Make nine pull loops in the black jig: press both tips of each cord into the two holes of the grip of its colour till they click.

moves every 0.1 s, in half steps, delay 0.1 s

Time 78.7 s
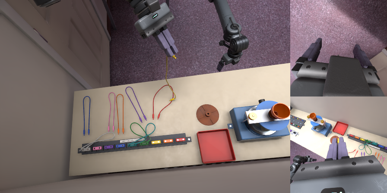C568 R505621328548564440422500438006e403602386 L595760391500600500410500456094e579702480

R466558521504490498500
R478574510507496496500
R486578496516516484500
R493572483528538473500
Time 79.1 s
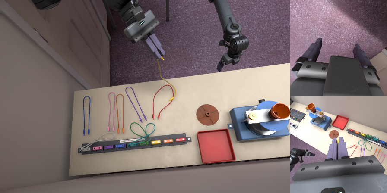C568 R498637332551565444422508438006e395612394 L595760391500600500410500456094e579702480

R495564471540558460500
R496558459545574453500
R494562453545580450500
R494566448544582448500
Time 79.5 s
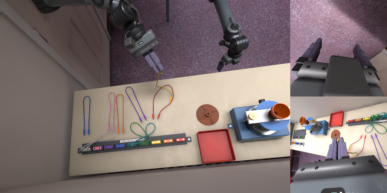C568 R497651323544568441413549492006e398613390 L595760391500600500410500456094e579702480

R495570446541584446500e525494470
R494572444538584445500e527490469
R490570441536584446500e528496468
R490570441534584445500
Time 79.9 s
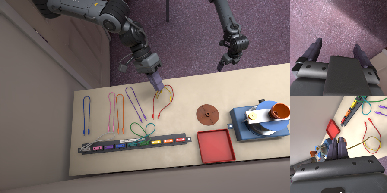C568 R496665313534570437448570549006e404612383 L595760391500600500410500456094e579702480

R492572440531584444500
R492572440530586442500
R490572441527588442500
R490572441524588441500
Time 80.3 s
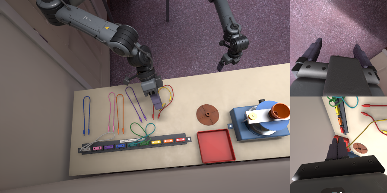C568 R494681299524573436521561577006e412615375 L595760391500600500410500456094e579702480

R489574442522588440500e542522465
R488572441518586442500e546522468
R490566441516582446500
R494558444512574452500
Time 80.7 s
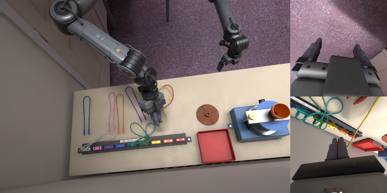C568 R491699285512575435589521541006e422621368 L595760391500600500410500456094e579702480

R497544449507556464500
R499532457505536477500
R499520473504518486500
R499510487502508495500
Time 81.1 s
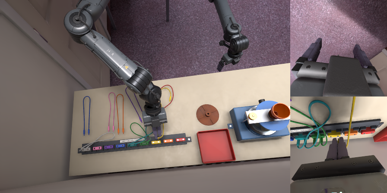C568 R491706276508577436599501513006e430626364 L595760391500600500410500456094e579702480

R500502496499502498500
R502500499
hold
hold
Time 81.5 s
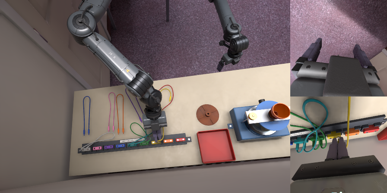C568 R491707275508576436599500512006e430627364 L595760391500600500410500456094e579702480

hold
R500502500
R500506500
R500510500
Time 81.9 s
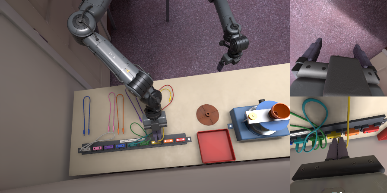C568 R491708275508576436599500512006e431627364 L595760391500600500410500456094e579702480

R501512502
R499514503
R499520503
R498524505
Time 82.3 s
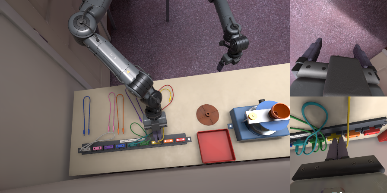C568 R491710275508576435599500512006e431628364 L595760391500600500410500456094e579702480

R498526508
R498522508
hold
hold
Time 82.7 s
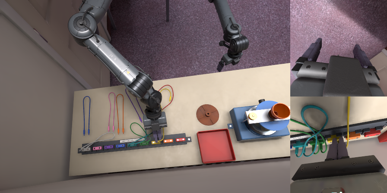C568 R491710275508575434599499511006e430629364 L595760390500600500410500456094e579702480

hold
hold
R498514505
R499506503505500502510
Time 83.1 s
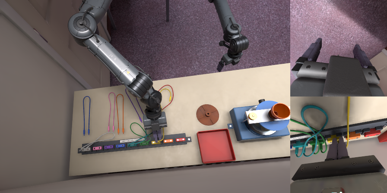C568 R491710275508575435599499512006e430629364 L595760390500600500410500456094e579702480

R499506503505500502508
R499506503503500501500
hold
hold
